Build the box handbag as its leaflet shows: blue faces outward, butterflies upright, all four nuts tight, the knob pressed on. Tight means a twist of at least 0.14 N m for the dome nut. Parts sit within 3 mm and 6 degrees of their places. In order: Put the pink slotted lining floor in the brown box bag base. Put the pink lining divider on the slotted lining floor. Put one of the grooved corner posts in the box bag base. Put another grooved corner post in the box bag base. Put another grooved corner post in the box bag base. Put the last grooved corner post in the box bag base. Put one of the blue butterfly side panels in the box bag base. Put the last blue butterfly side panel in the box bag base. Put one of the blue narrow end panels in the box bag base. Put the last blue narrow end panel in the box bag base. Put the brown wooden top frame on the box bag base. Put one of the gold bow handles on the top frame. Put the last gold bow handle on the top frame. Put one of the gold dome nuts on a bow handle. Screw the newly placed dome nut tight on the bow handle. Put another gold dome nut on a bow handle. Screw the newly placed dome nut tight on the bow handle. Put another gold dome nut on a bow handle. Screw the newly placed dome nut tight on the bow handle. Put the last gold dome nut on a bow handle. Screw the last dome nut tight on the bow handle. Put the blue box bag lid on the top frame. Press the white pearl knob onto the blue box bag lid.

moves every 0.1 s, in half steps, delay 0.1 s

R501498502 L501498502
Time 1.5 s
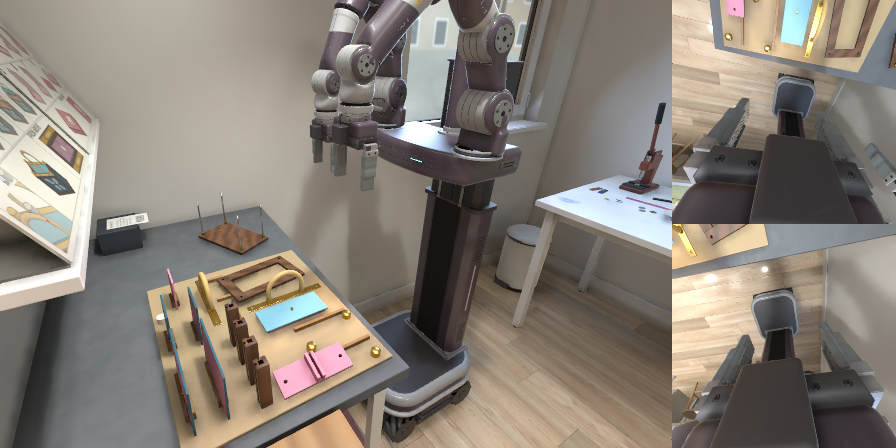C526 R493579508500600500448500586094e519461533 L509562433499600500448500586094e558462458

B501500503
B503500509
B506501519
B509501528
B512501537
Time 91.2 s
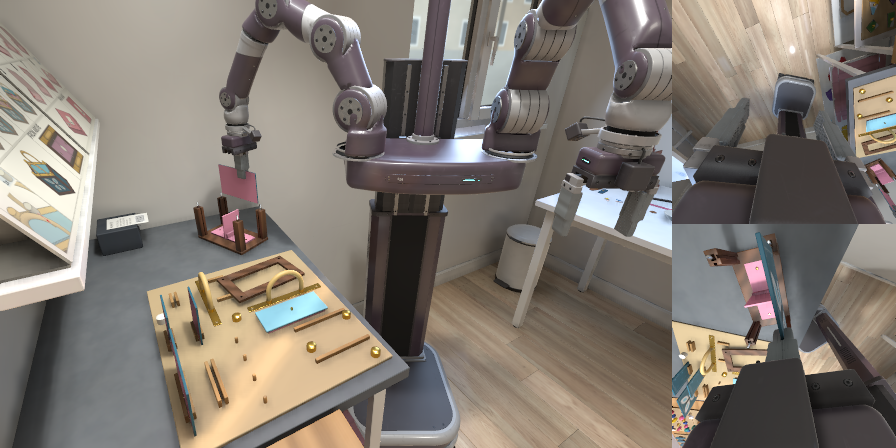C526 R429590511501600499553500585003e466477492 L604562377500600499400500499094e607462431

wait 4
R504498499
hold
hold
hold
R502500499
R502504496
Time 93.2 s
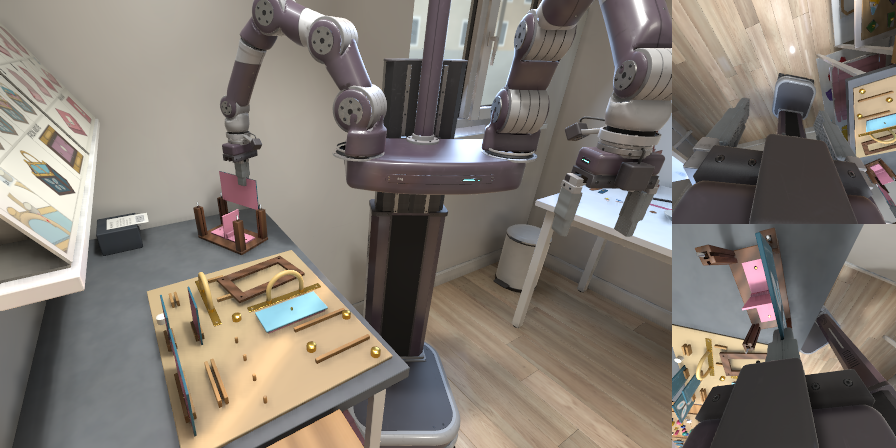C526 R429596511501600499553500585003e464481493 L604562377500600499400500499094e607462431

hold
hold
R502516499
R502534499
R502542499501500502500
R503546501
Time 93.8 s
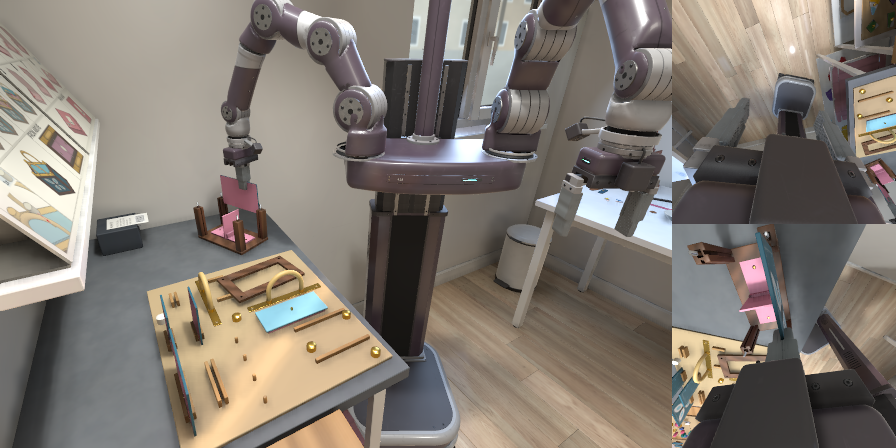C526 R429601511501600499553500585003e461485495 L604562377500600499400500499094e607462431

R503546501
R503546501
R503546501
R503542501
R502530499
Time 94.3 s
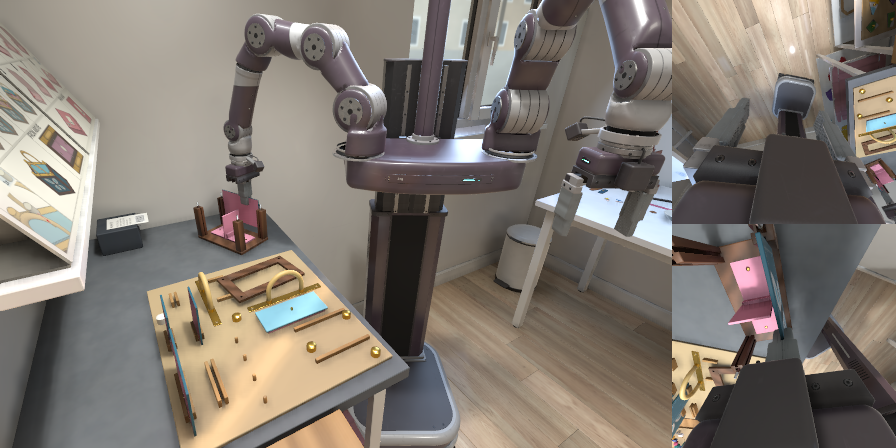C526 R429614511501600500553500585003e456495497 L604562377500600499400500499094e607462431

R502518499
R502512499
R503512501
hold
hold
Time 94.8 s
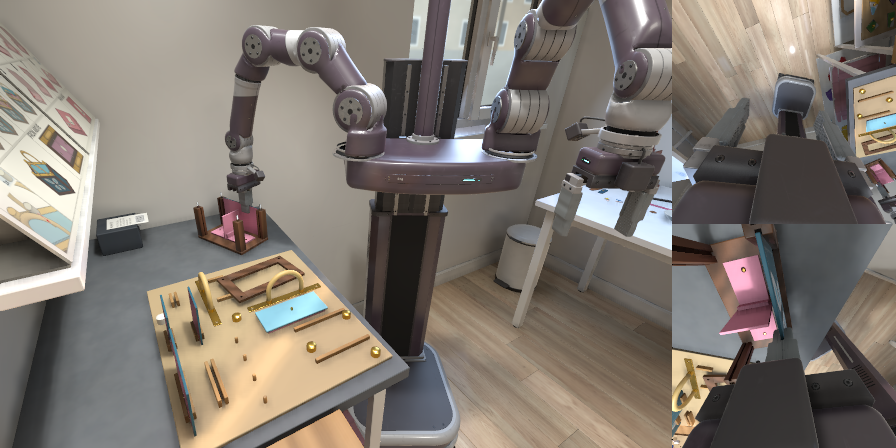C526 R429619511500600500553500585003e455498498 L604562377500600499400500499094e607462431

R502498499
hold
R502498499500500500513
hold
hold
hold
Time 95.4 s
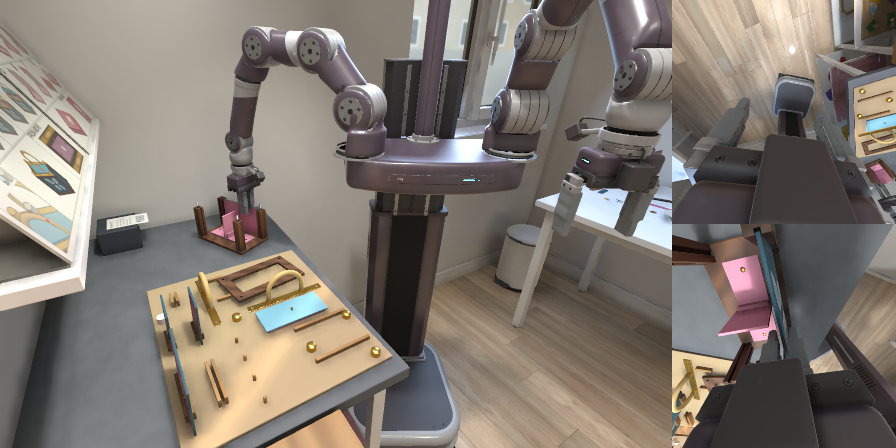C526 R429619511501600500553500585016e455498498 L604562377500600499400500499094e607462431

R503494501
R503472501
R502446499
R502430489500494500500
R502430474500486500500
R503446454500476500500
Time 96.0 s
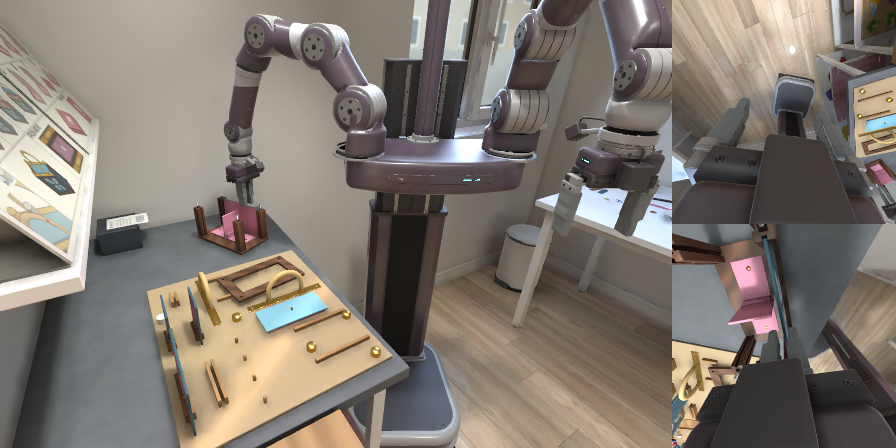C526 R429608509500600500551500586016e459487494 L604562377500600499400500499094e607462431

R503464433500466500503
R503482408500454500500
R503492387499442498500
R505496376497434499500
R504496371497432499500
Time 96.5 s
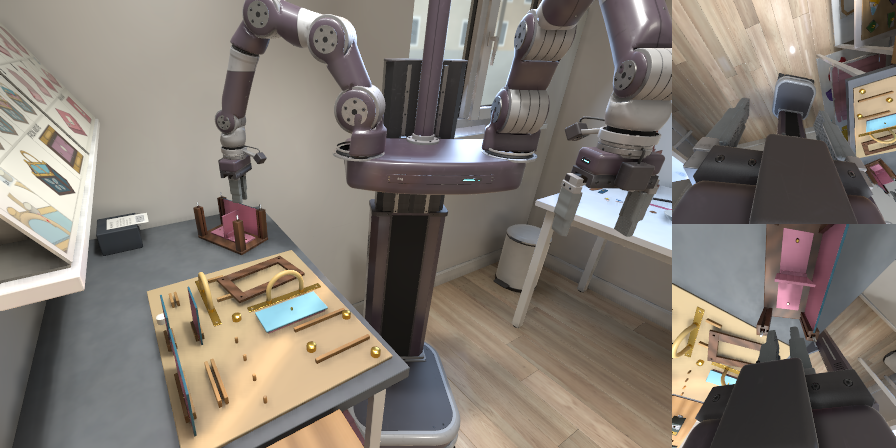C526 R429601487500600501513499599019e460481478 L604562377500600499400500499094e607462431

R505496373497434499500
R507496372497434499503
R505496373497434499500
R504496371498432501500
R504498371497432499500
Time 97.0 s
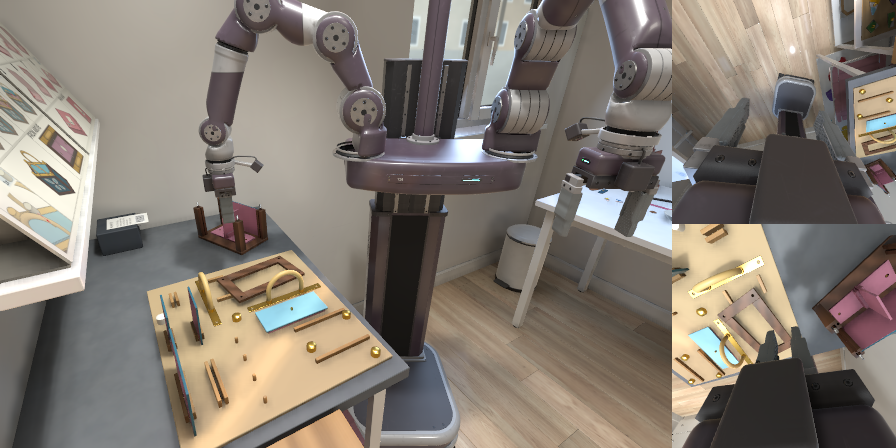C526 R430601453500600500453500588022e461480456 L604562377500600499400500499094e607462431

R505498373497434499500
R503496374497434499500
R502496372497432499503
R502496372497432499500
R504496371497434499500
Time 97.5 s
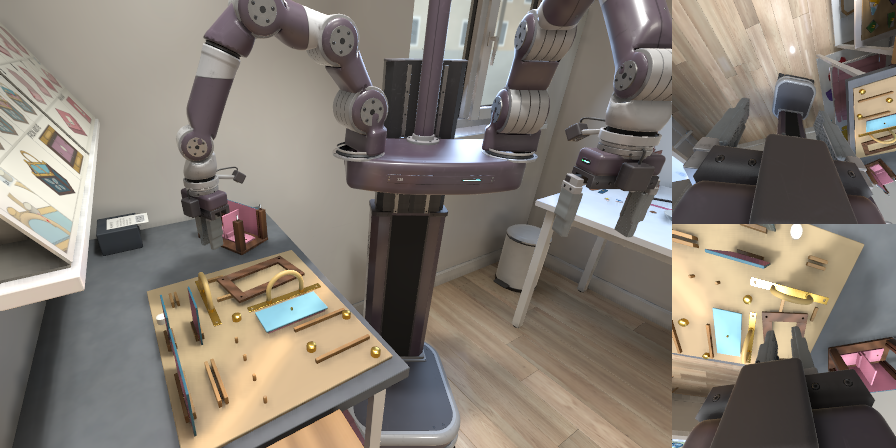C526 R431600419501600501411500545025e464484436 L604562377500600499400500499094e607462431

R505496373498434501500
R505498373498432501500
R503498374497434499500
R502498375497434499503
R501502385497440499500
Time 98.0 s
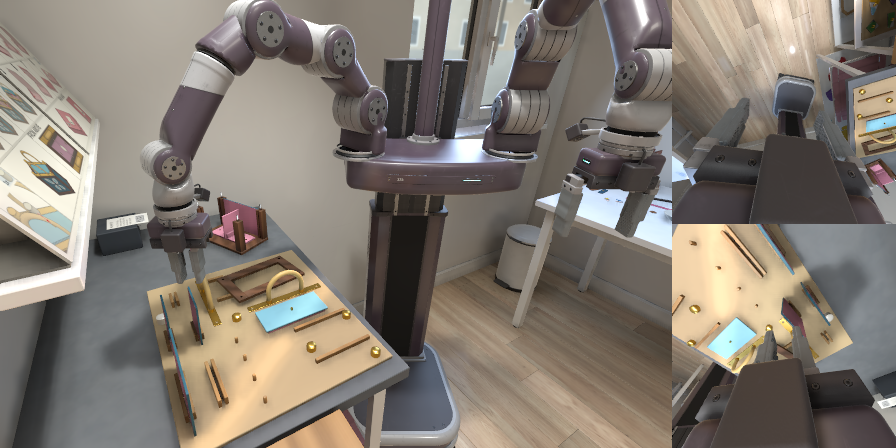C526 R431600385501600501401501486025e467495418 L604562377500600499400500499094e607462432

R503510398497448499500
R503526423497460499500
R503542447498472501500
R502550472497484502500
R503548486497492502500
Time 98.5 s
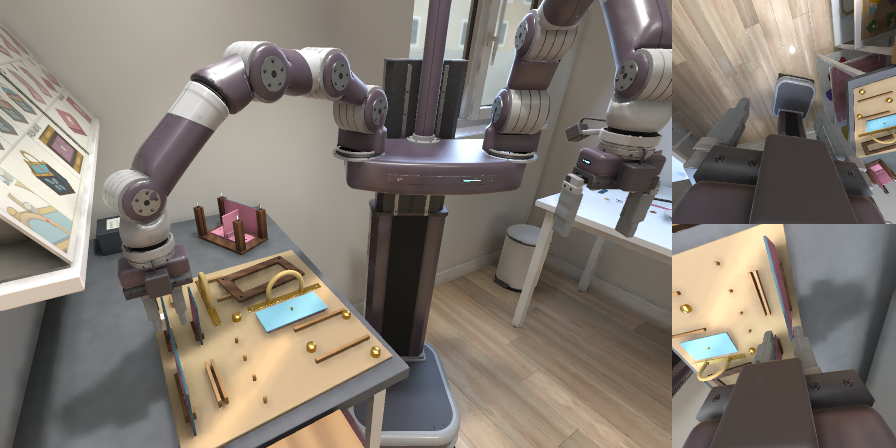C526 R432607364501600501414502450028e467511408 L604562377500600499400500499094e607462432

R502528496
hold
R501498502
hold
hold
hold
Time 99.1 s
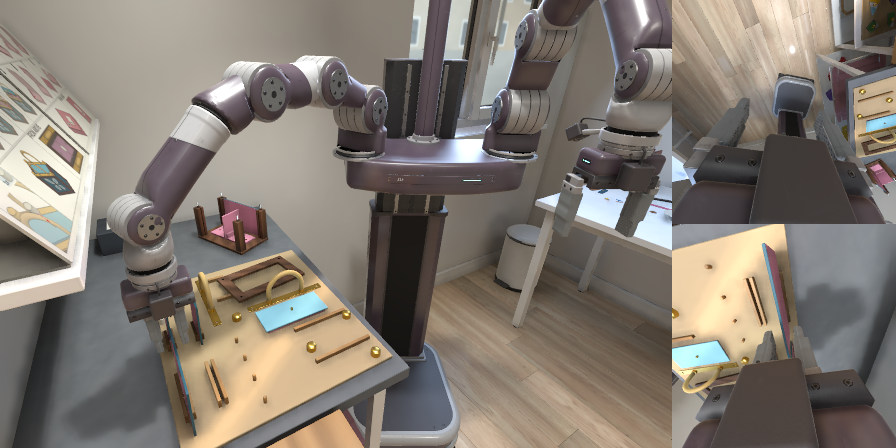C526 R432612363500600500415501448028e467514407 L604562377500600499400500499094e607462432

R499498503
hold
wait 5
R501520502
R498540501499498498500
R498542501
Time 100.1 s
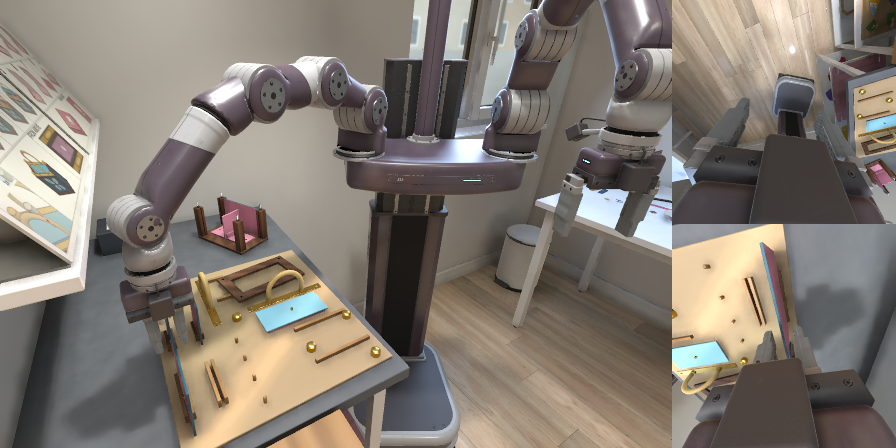C526 R431615363501600500415501448028e466518407 L604562377500600499400500499094e607462432

R498530501500500500500
R500514500
hold
hold
R502496503500500500472
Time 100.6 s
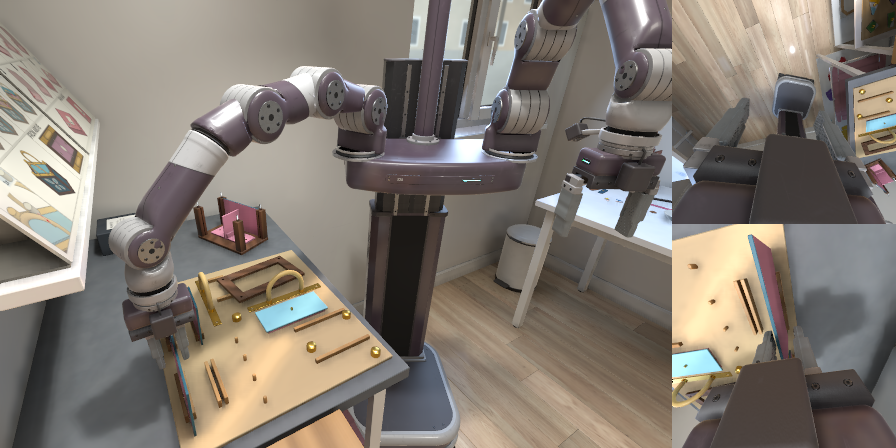C526 R431621363501600500415501447028e465522407 L604562377500600499400500499094e607462432

hold
R501498502
hold
hold
hold
R501470502
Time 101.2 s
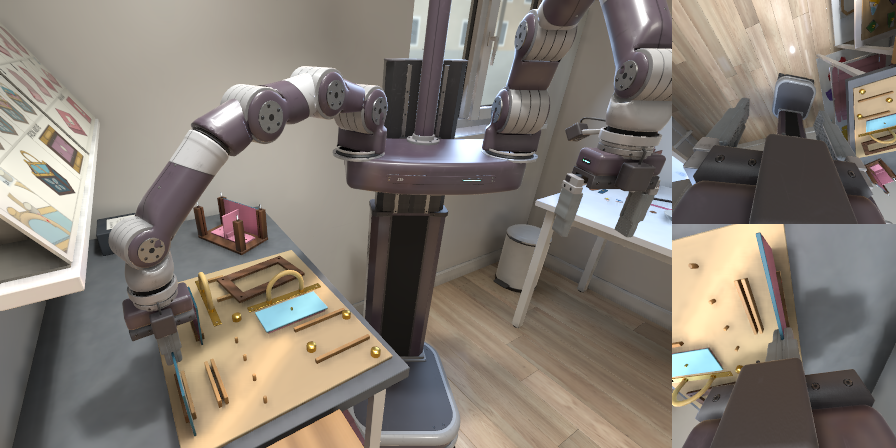C526 R431621363502600501415502447003e465523407 L604562377500600499400500499094e607462432

R501438502
R501406509498504501500
R500392522498512501500
R498398543500524500500
R495418564502536499500
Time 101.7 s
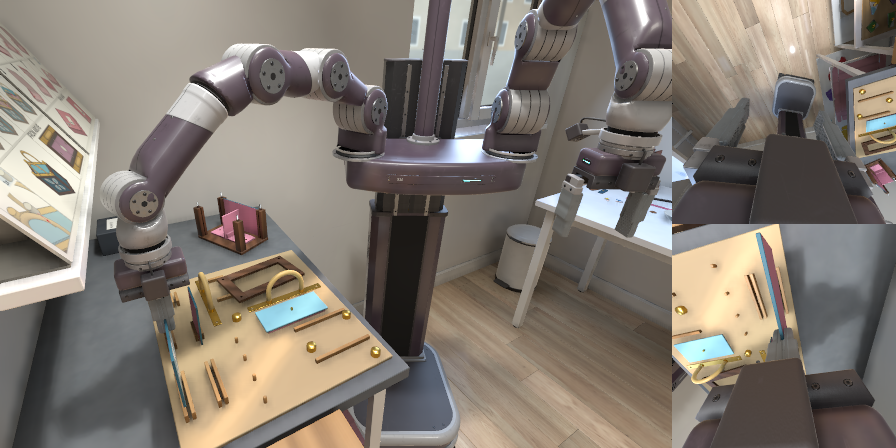C526 R430599367500600499411500455003e467502412 L604562377500600500400500499094e607462432

R493442589502550499500
R490460609502564499500
R488472624502572499500
R488476632502576499500
R489478633503578501500
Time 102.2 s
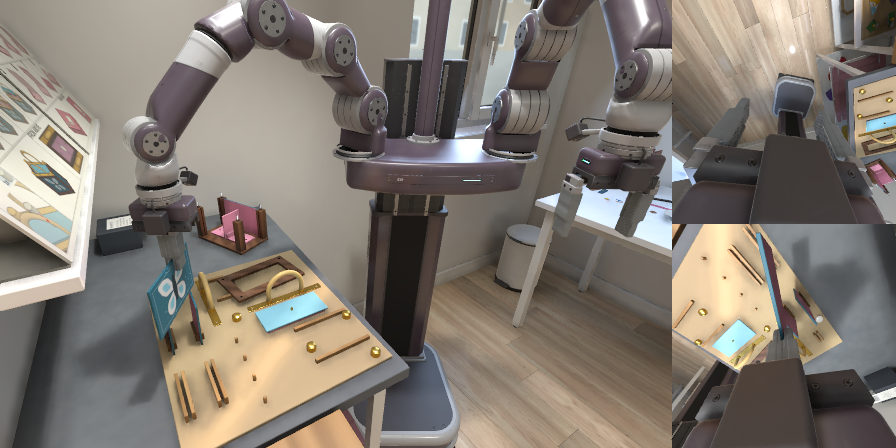C526 R427589395500600499401500512003e467484429 L604562377500600500400500499094e607462432

R489480633503578501500
R488480632502578499500
R487480633502580499500
R488480634502580499500
R489480633502578499500
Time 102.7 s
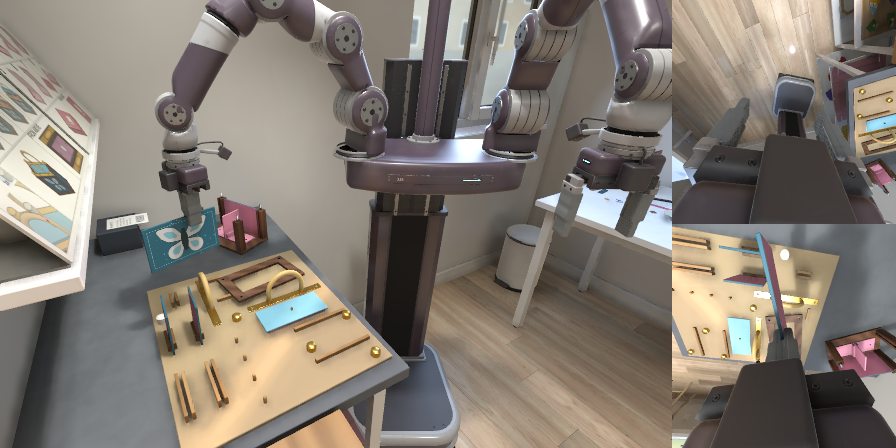C526 R423584429500600499434501575003e467475448 L604562377500600500400500499094e607462431

R488480634503578501500
R488480634503578501500
R488480632502578499500
R488480632502578499500
R487480630503576501500
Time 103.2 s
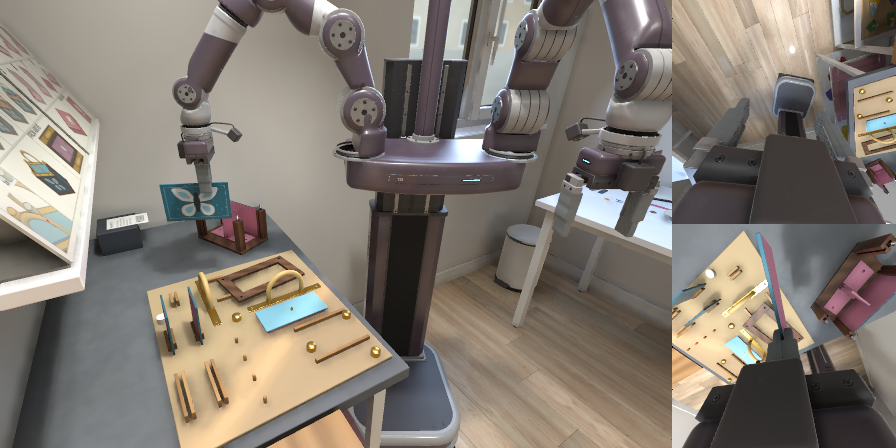C526 R419579463500600499499501600003e467471466 L604562377500600500400500499094e607462431

R488484624503574501500
R492496605502564499500
R493512585502550499500
R496534561503536501500
R497552538501524502500
